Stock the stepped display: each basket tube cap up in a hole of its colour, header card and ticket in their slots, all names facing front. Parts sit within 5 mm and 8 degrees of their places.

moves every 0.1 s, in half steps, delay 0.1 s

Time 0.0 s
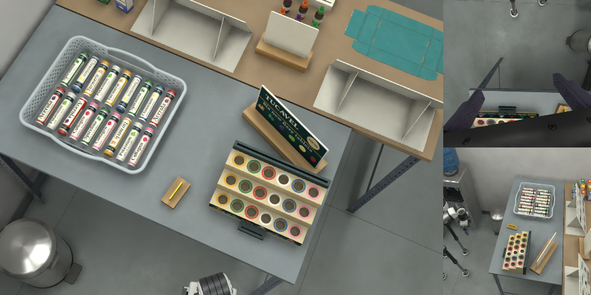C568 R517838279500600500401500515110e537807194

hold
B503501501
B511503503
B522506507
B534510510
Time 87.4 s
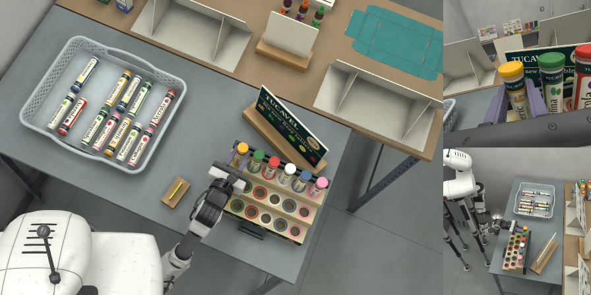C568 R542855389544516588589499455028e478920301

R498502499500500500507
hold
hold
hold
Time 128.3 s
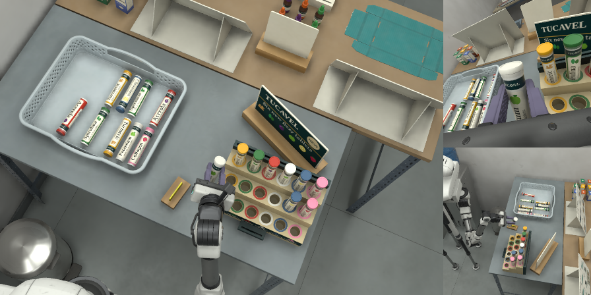C568 R524842369512540591595520478028e513896272

R604498433514518480500
R604502433514516480500
R603514435515516478500
R600530438514516480500
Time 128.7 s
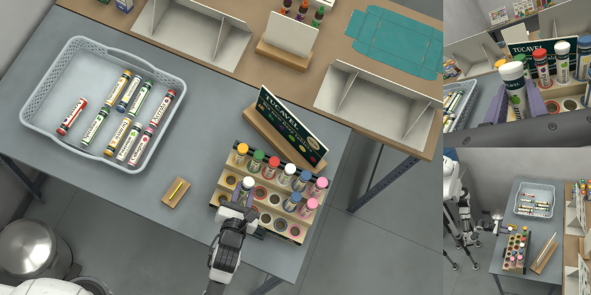C568 R545843355528528592594509468028e506903263

R587538445513514482500
R570538457510510485500
R548528470507508490500
R523514485
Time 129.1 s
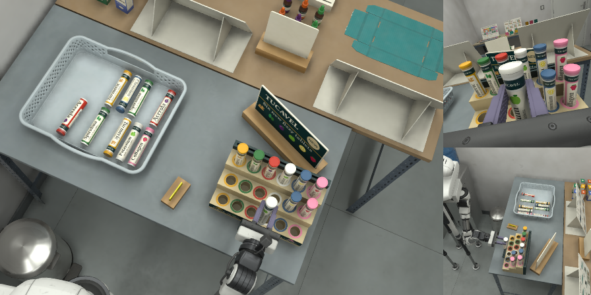C568 R561850344539517591592500461028e495912260

hold
hold
R509504527
R523510554498500499500
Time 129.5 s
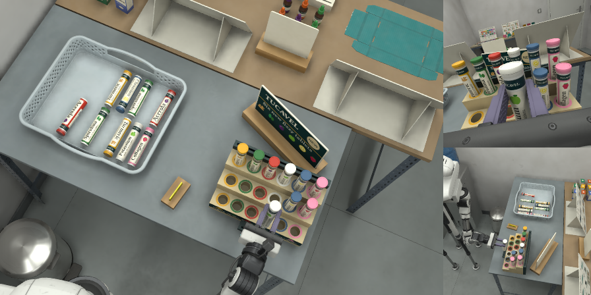C568 R563851343540515590591500459028e493914260

R531518573
R531520573498500499500
R525522563
R519522547
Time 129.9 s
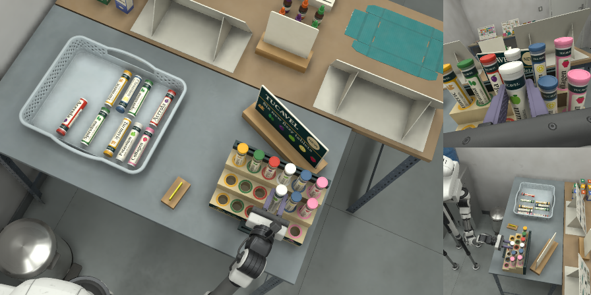C568 R569855357540517590592499460028e498911265

R514518531
R509510522
R508506515
R507504512
